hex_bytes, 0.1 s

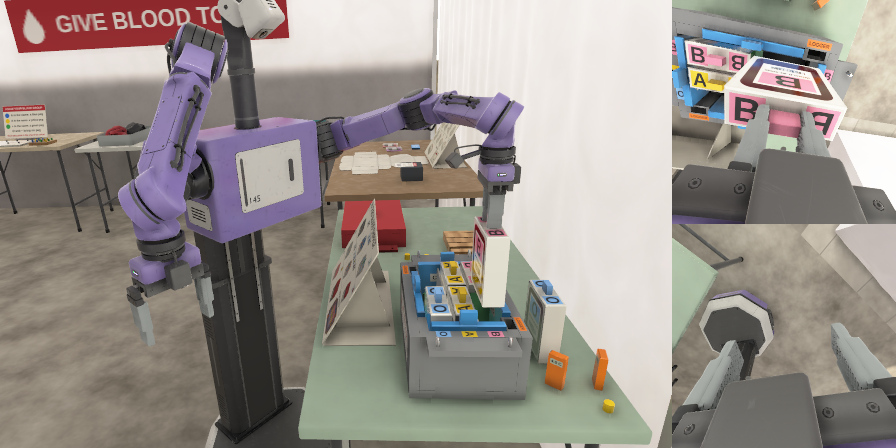R -278 401 636, 0 100 0, -69 0 -72, 94. L 309 346 891, 0 100 0, -8 0 -100, 32. Base. Camera 724, -2 36 93, 100 5 0

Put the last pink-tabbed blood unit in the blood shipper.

8008008008008008000007FF7FB862800800800C51800800800
